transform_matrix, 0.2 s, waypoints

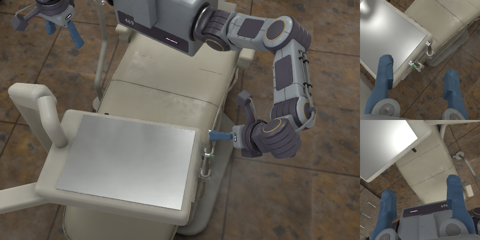R 366 -38 1201, 0 0 -100, 0 -100 0, 72. L 341 404 1092, -19 -63 -75, -72 61 -32, 72. Base. Camera 780 551 1880, -44 -29 -85, -52 85 -2
right matrix: 1.000 0.001 0.000 0.366 0.001 -1.000 0.001 -0.038 0.000 -0.001 -1.000 1.201; gripper: 0.072
left matrix: -0.662 -0.724 -0.193 0.341 -0.485 0.610 -0.627 0.404 0.572 -0.321 -0.755 1.092; gripper: 0.072
base: 0.000 0.000 0.000

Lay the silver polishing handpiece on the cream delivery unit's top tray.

left matrix: -0.420 -0.900 -0.115 0.344 -0.498 0.334 -0.800 0.417 0.759 -0.279 -0.589 1.042
